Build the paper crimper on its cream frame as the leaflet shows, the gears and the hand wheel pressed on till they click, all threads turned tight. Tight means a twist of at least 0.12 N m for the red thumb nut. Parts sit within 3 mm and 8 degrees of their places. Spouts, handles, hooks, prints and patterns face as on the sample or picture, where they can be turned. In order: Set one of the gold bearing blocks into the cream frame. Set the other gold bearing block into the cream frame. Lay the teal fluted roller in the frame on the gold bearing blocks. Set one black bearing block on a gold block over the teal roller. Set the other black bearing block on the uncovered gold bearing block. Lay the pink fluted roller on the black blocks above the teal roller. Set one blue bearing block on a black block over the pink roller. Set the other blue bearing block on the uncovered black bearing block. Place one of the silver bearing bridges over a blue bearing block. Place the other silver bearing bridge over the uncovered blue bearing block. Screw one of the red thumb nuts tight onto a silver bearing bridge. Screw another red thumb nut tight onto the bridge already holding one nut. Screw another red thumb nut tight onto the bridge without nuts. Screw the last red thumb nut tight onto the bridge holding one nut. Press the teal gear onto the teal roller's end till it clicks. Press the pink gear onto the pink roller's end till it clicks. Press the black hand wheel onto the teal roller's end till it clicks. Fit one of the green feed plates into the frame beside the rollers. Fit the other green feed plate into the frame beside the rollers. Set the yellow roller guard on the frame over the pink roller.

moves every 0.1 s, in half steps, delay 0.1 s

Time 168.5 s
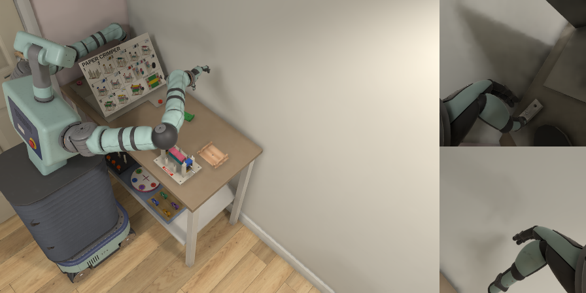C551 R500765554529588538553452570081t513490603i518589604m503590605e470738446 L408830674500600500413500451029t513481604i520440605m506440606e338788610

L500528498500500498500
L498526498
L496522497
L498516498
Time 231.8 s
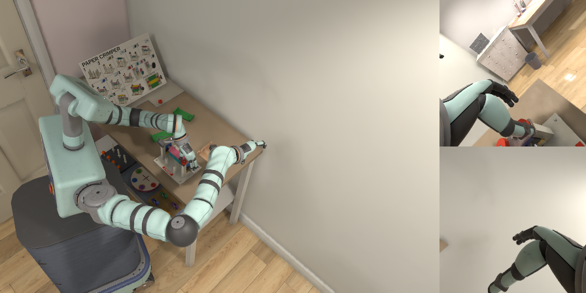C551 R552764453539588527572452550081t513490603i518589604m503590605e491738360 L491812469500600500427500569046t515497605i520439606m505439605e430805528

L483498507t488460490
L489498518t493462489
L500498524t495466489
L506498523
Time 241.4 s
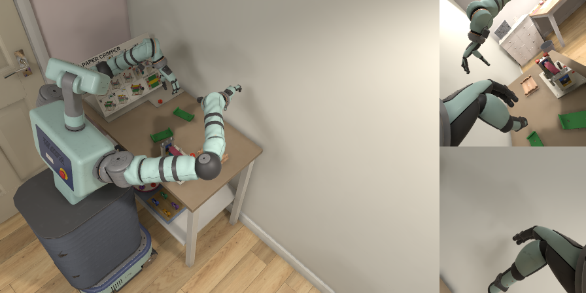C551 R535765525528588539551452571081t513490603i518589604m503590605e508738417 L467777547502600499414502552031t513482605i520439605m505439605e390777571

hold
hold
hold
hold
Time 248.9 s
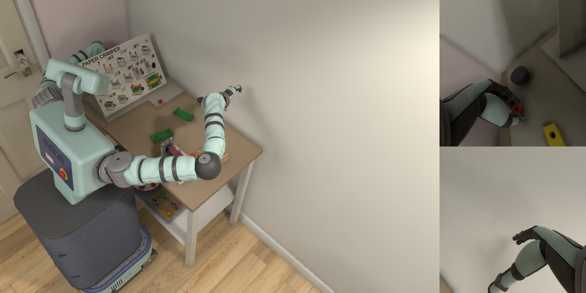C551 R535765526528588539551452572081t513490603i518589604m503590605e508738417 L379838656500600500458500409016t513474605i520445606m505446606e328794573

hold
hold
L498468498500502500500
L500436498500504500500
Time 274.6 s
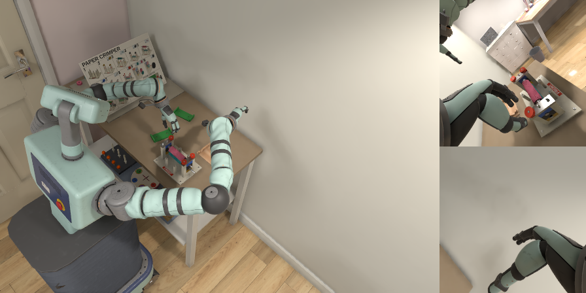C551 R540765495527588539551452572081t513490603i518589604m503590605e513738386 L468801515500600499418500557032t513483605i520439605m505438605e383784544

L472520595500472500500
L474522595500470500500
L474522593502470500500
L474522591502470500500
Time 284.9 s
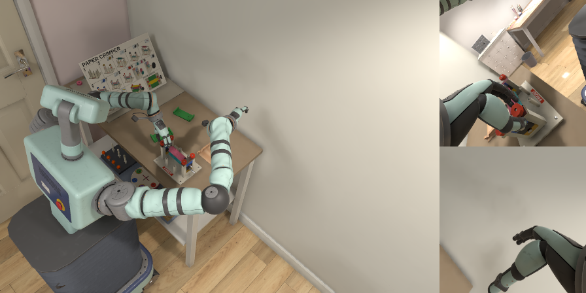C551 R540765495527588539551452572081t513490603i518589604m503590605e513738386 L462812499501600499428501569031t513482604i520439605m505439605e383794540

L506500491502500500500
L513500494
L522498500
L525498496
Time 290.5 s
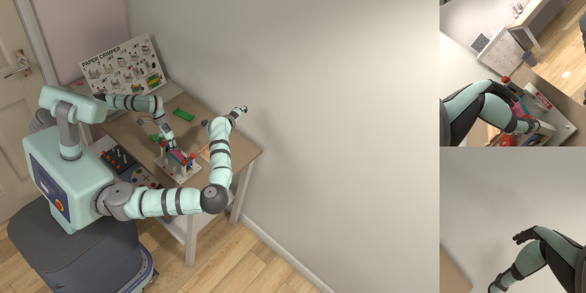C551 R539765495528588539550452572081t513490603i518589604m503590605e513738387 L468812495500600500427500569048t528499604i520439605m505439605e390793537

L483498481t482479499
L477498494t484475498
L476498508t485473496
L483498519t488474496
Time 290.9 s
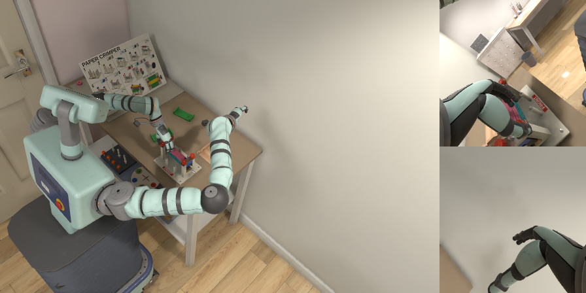C551 R540765495528588539551452572081t513490603i518589604m503590605e513738386 L464812493500600500427500569040t513492605i520439605m505439605e388793538

L496498526t491478495
L512498524t491483496
L527498519
L537498506t487488496
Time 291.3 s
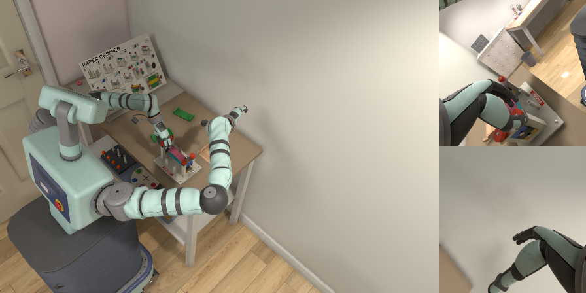C551 R539764495528588539550452572081t513490603i518589604m503590605e513738386 L463812497500600500427500569029t517480604i520439605m505439605e385793540

L540498491t483486495
L532500479e529506483
L521500471t480475494
L507500473t480469494
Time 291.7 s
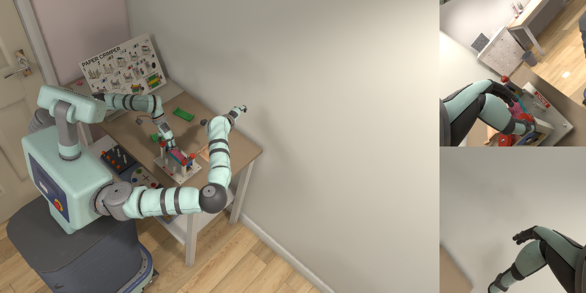C551 R539764496528588539550452572081t513490603i518589604m503590605e514738387 L467812495500600500427500568048t519499605i520439605m505439605e390793537

L493498479t481463492
L486498489t485459491
L483498503t490458490
L489498514t494459489
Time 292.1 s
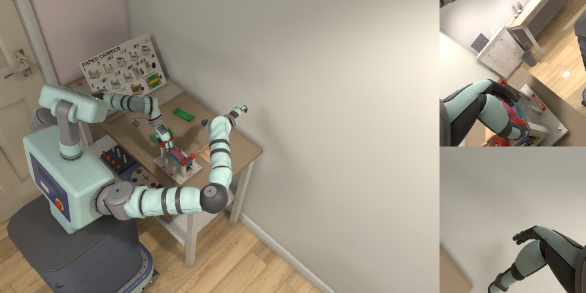C551 R539765496528588539550452572081t513490603i518589604m503590605e514738386 L463812494500600500427500568040t507491604i520439605m505439605e388794538

L502496523t497464489
L507496521t497469489
L504498515t496473489
L505498509500478500500t494478490
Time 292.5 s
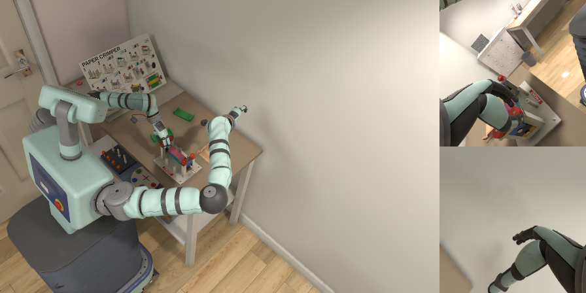C551 R539764495528588539550452572081t513490603i518589604m503590605e513738386 L461812498500600500427500569021t512472602i520439605m505439605e383794540

L508496503500436500500t493483492e485500506
L508494501500430498500t492486494e491498505
L508494499500464498500t492489495e500498500
Lt493491496
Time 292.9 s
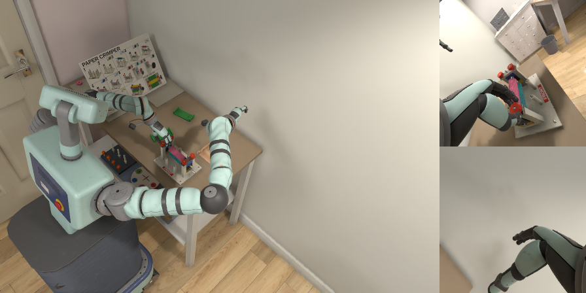C551 R539764495528588539551452572081t513490603i518589604m503590605e513738386 L461812499500600499407500536020t510471602i520439605m505439605e380794541

Lt494493496
Lt494494497
L504496501502476500500t495495497
L502496500502434500500t495496498
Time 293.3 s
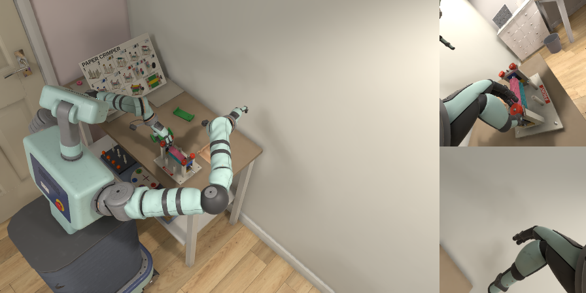C551 R540765495528588539551452572081t513490603i518589604m503590605e514738386 L461812499500600500406500533022t510473602i520439605m505439605e380794541

L502496500500428498500t496498499
L502494500500462498500t498499500
Lt500501500
L498496500t501501501
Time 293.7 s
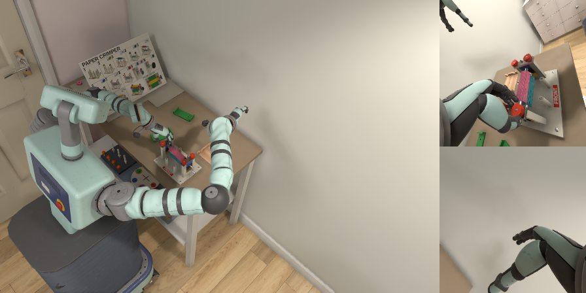C551 R540765495527588539551452572081t513490603i518589604m503590605e514738386 L462812499500600500400500496024t507475603i520439605m505439605e382790542

Lt503502501
Lt505502502i500505500m500505500
Lt505503501
Lm500506500
Li500505500m500506500
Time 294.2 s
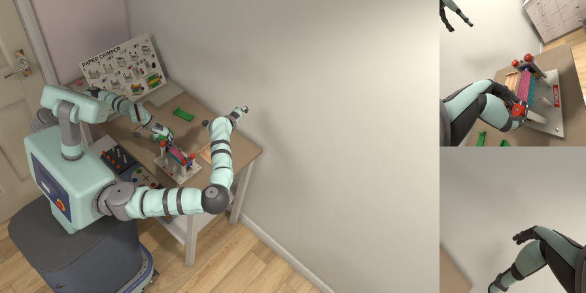C551 R540765495527588539551452572081t513490603i518589604m503590605e513738386 L462812499500600500400500496023t512479604i520443605m505443606e383790542

Li500505500m500506500
Li500505500m500506500
Li500501500m500502499
Lt501492499i499503499m500504498
Lt502482495i499508497m499508495
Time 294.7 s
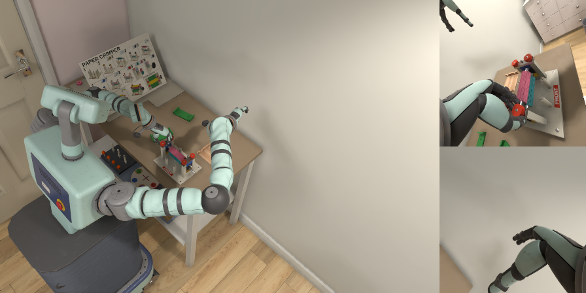C551 R540765495527588539551452572081t513490603i518589604m503590605e513738386 L462812499500600500400500496018t513478604i520447605m505448606e383790542

Lt503473490i498513495m499513493
L496498499500520500500t503474490i498513495m499514493e492514497
L496496499500554500500t503474489i497515494m500515493
L496496497500576500500t503475490m500514494
L496496497500582500500i498516494e501512496
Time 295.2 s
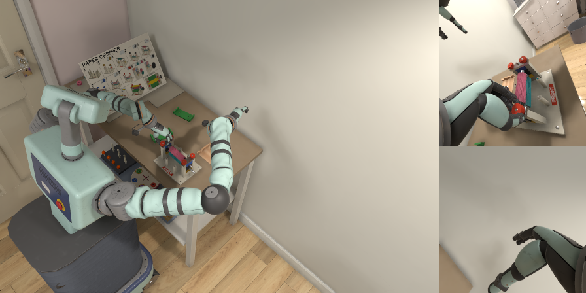C551 R540765495527588539551452572081t513490603i518589604m503590605e513738386 L462812499500600500401500516014t514475604i520447605m505449604e381792542

L495496495498584500500t498475489
L493496495498586500500
L493496495500566500500t493476490i498517494m499510495
L491496492500532500500
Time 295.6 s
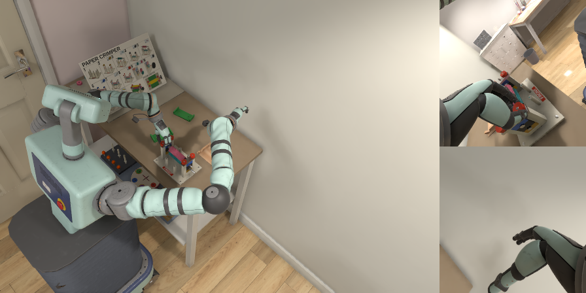C551 R540765495527588539551452572081t513490603i518589604m503590605e513738386 L463812500500600500430500571012t521474603i520446605m505452604e383792541

Lt489477490
L491494494500504500500
Lt488477490
hold
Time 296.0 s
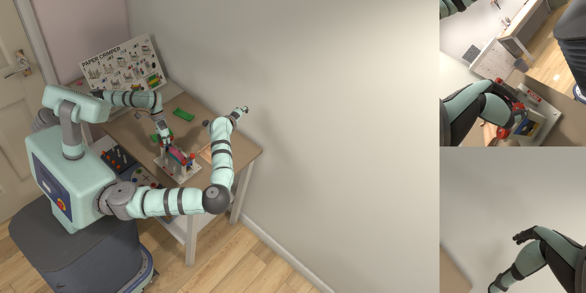C551 R540765495527588539551452572081t513490603i518589604m503590605e513738386 L463812500500600500440500580011t521473603i520446605m504453604e385792540

L496496499500500500500t487477489
hold
Lt486477489
hold
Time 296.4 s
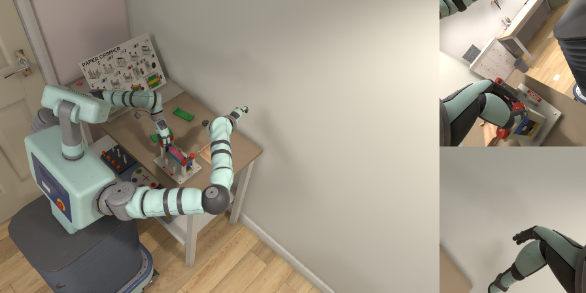C551 R540765495528588539551452572081t513490603i518589604m503590605e513738386 L463812500500600500440500580011t521473603i520446606m504453604e385792540

L498498500500500500500t485477489
hold
hold
hold
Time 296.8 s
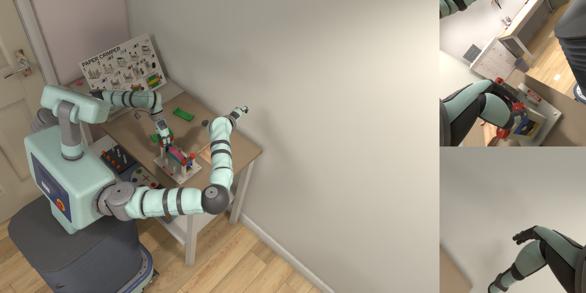C551 R540765495528588539551452572081t513490603i518589604m503590605e513738386 L463812500500600500439501579012t520474603i520446606m504453604e385792540

Lt494483494i499512496m501506497
Lt496495499i500504499m500502499
Lt500501500i500499500m500499500
Lt498501500i499498500m500498500
Lt498502500i499498500m500497500
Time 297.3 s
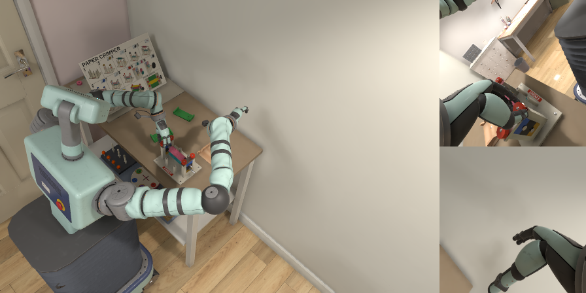C551 R540765495527588539551452572081t513490603i518589604m503590605e513738386 L463812500500600500439500579014t522475603i520445606m504452604e385792540

Lt498502500i500498500m500497500
Lt496506501i500495500m500490501
Lt493509501i500493500m501486501
Lt494506501i500496500m501485501
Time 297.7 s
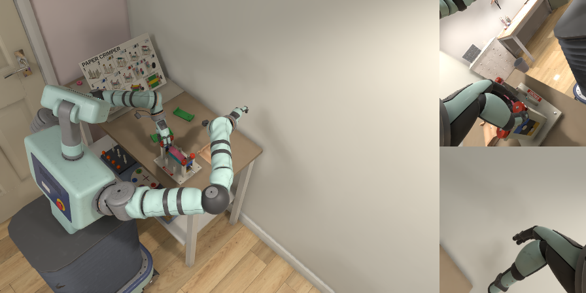C551 R540765495527588539551452572081t513490603i518589604m503590605e513738386 L463813500500600500439500580023t519479604i520441606m504447604e385792540

Lt495502500m501494500
Li500501499m501499500
Lm501502500
Lt499500500i500501500
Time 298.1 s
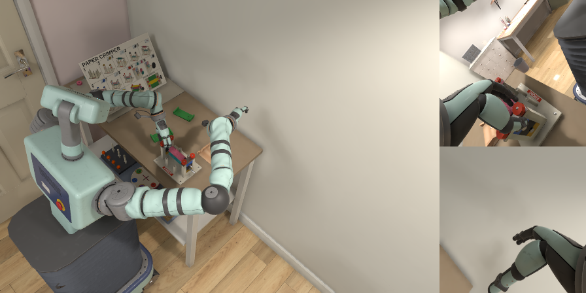C551 R540765495527588539551452572081t513490603i518589604m503590605e513738386 L463813500500600500440500580032t514483604i520438605m505437605e385792540

hold
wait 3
L496498501500502500500
hold
hold
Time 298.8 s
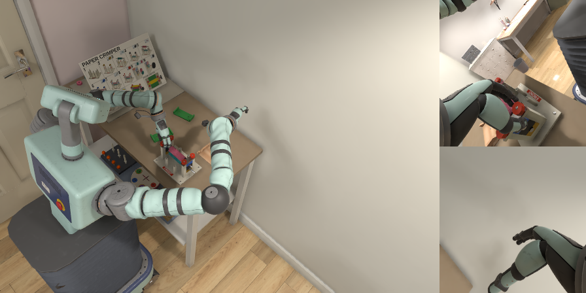C551 R540765495527588539551452572081t513490603i518589604m503590605e513738386 L463813500500600500440500580032t513483604i520439606m506438605e385792540

L496492499t500501500i500499500m500499500
L488472498t500502500i500497500m500498500
L476452498500496500500
L451444504500490498500
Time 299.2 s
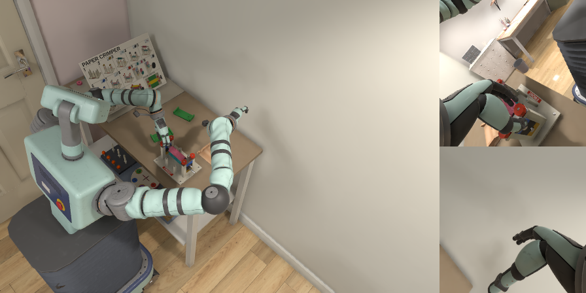C551 R540765495527588539551452572081t513490603i518589604m503590605e513738386 L461809500500600500440500580034t513484604i520437606m506437605e385790541

L425444514498482498500
L413444522494478497500
L414442526493478495500
L418440531493476495500e404472516
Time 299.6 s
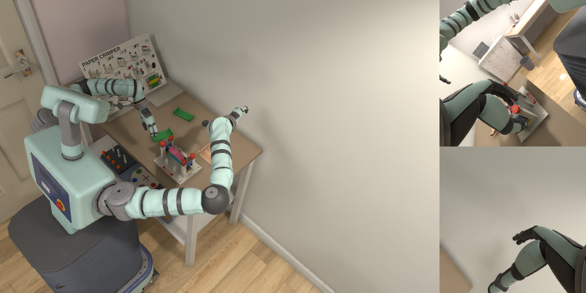C551 R540765495527588539551452572081t513490603i518589604m503590605e513738386 L443795504504600498428505569036t513485604i520436606m506437605e365781549

L421440533493474495500e401472510
L423440536491474492500
L426442540491474490500
L430442543493472491500
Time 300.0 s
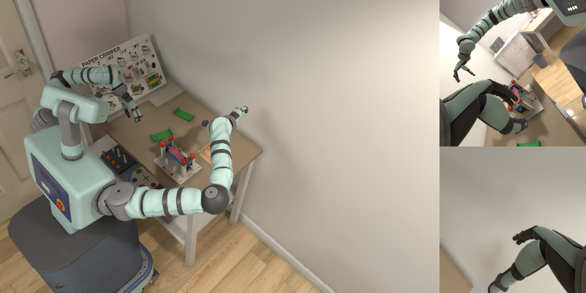C551 R540765495527588539551452572081t513490603i518589604m503590605e513738386 L429784511510599494417512555036t513485604i520436606m506437605e348776550

L432442545494472489500
L435444550494472489500e402480465
L438448552494472489500e419492462
L440450555496470489500e431506464
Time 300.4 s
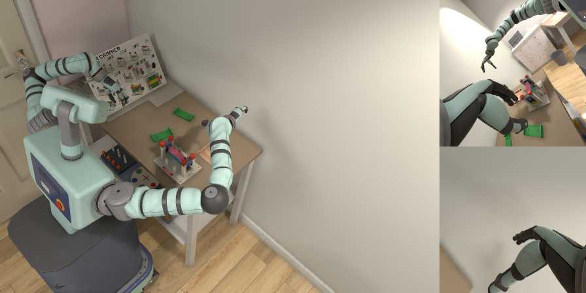C551 R540765495527588539551452572081t513490603i518589604m503590605e513738386 L414772521521598492409522535036t513485604i520436606m506437605e324769544

L441452559498470489500
L443456563498470489500
L444458566498468489500
L444464568499468492500
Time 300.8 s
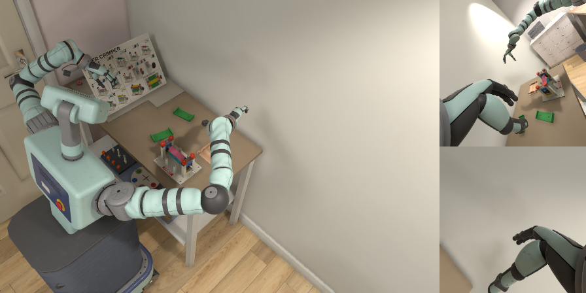C551 R540765495527588539551452572081t513490603i518589604m503590605e514738386 L402762535531595496406531513036t513485604i520436606m506437605e311772536

L446468570501468494500
L447474572501466496500
L449478575501466496500
L451484577500466498500
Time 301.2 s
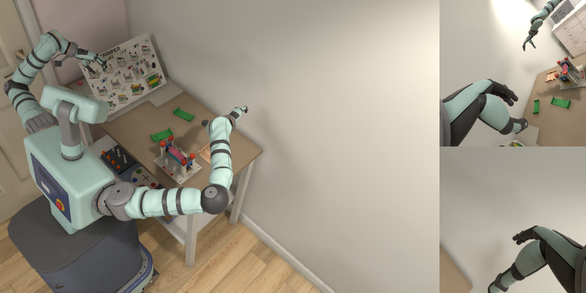C551 R540765495528588539551452572081t513490603i518589604m503590605e514738386 L391756551535593504407536489036t513485604i520436606m506437605e307775532

L450492579502466500500
L452498581502466502500
L454504581499466504500e498504498
L454512579499466504500
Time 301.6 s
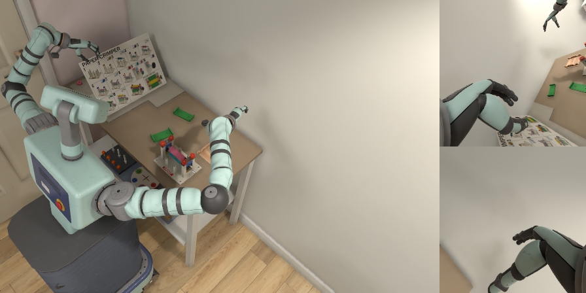C551 R540765495528588539551452572081t513490603i518589604m503590605e514738386 L380755569533594512413535467036t513485604i520436606m506437605e304776530

L456518578499466506500
L458524578497468508500
L458528578496468510500
L459534574494468509500
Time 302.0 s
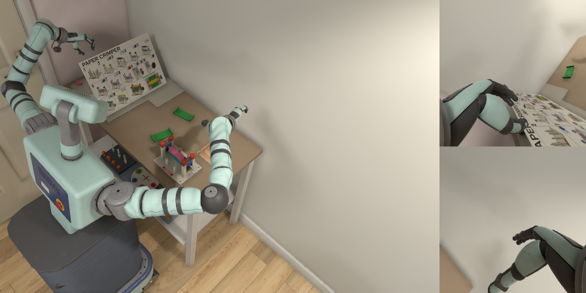C551 R540765495528588539551452572081t513490603i518589604m503590605e513738386 L371760587526595517422530446036t513485604i520436606m506437605e304776530

L459540572494468509500
L462546571494468511500e509498508
L462550569492468511500e512498510
L464554567490468509500
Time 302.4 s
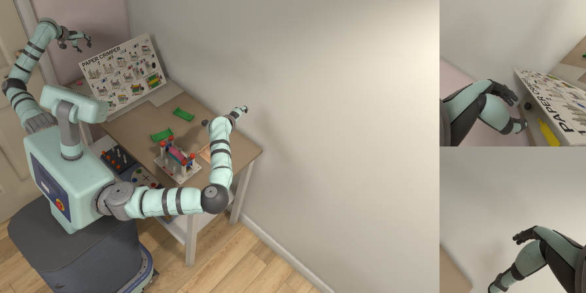C551 R540765495528588539551452572081t513490603i518589604m503590605e513738386 L362770603515598516434521428036t513485604i520436606m506437605e305774531

L465560563490470509500
L465566561490472509500
L466570557490472509500
L467576553491472507500
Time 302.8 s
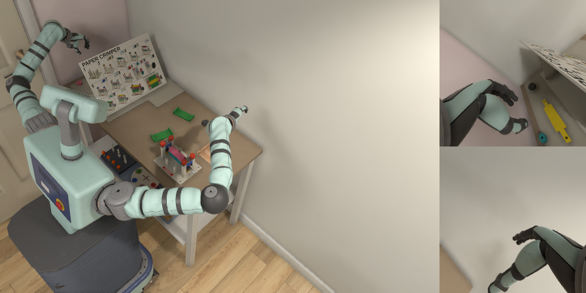C551 R540765495528588539551452572081t513490603i518589604m503590605e513738386 L355784617506599509451511414036t513485604i520436606m506437605e308773534

L469582550491472505500
L473586542493474505500
L476590536493476505500
L481586527495478503500
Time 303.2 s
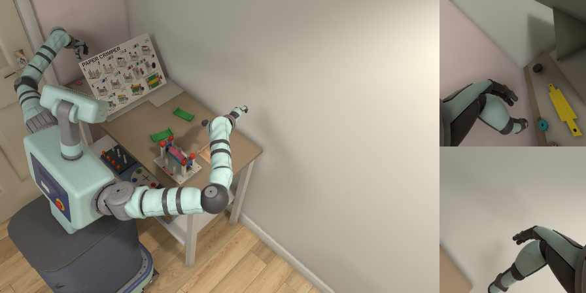C551 R540765495528588539551452572081t513490603i518589604m503590605e513738386 L347805629501600502471502404036t513485604i520436606m506437605e316779538

L486582520498480502500
L490574511498484502500
L493566503500488502500
L496560499
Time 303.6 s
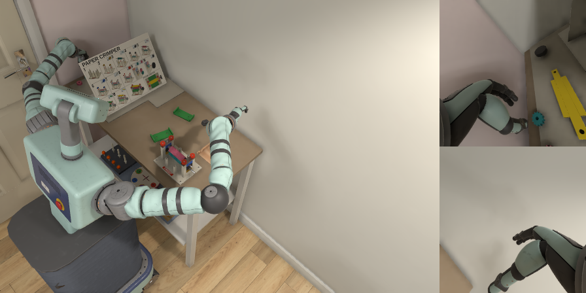C551 R540765495528588539551452572081t513490603i518589604m503590605e513738386 L345822632500600500483500401036t513485604i520436606m506437605e320785539

L498550498
L501526496500498500500
hold
hold
